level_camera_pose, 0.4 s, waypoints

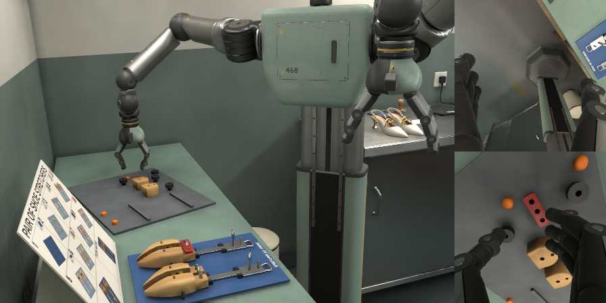R -365 503 1568, 0 100 0, 99 0 16, 50, tips 0 -41 145, 23 27 147, 0 27 147, -23 27 147. L 287 221 781, 0 100 0, -89 0 45, 126, tips 0 76 145, 23 -74 147, 0 -74 147, -23 -74 147. Base. Camera 1429, -1 29 96, 100 4 0
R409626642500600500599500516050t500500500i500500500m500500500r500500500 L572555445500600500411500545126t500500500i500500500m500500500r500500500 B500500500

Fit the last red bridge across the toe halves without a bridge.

R411630644499600499584501554032t500514500i500496500m500496500r500495500
